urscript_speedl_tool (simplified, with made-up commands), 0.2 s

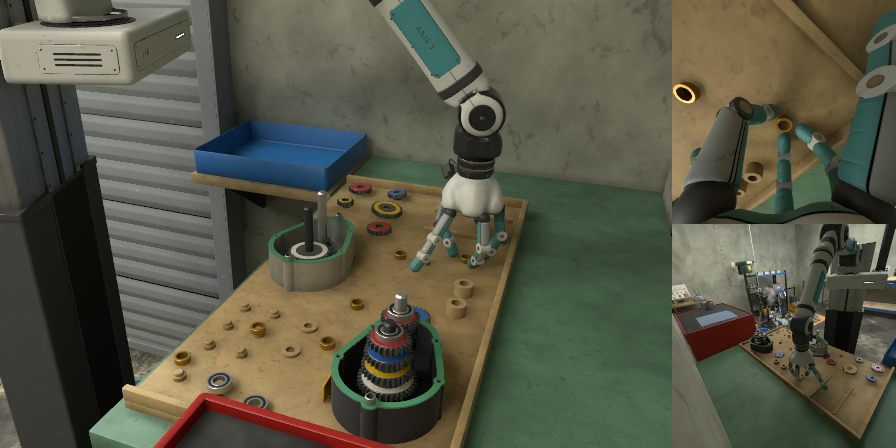R 226 500 926, 0 100 0, 77 0 -64, 31, tips 0 -24 146, 113 -37 129, 14 19 146, -14 19 146, -109 -35 133. Base. Camera 527, 0 43 90, 100 0 0

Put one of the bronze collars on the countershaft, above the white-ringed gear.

speedl(in_tool([0.000, 0.000, 0.000, 0.00, 0.00, 0.00]), a=5)
rq_move(221)
set_thumb([0.000, 0.015, 0.000])
set_index([0.000, 0.000, 0.000])
set_middle([-0.012, -0.018, 0.001])
set_ring([0.010, -0.015, 0.000])
set_little([0.000, 0.000, 0.000])
set_base([0.000, 0.000, 0.00])
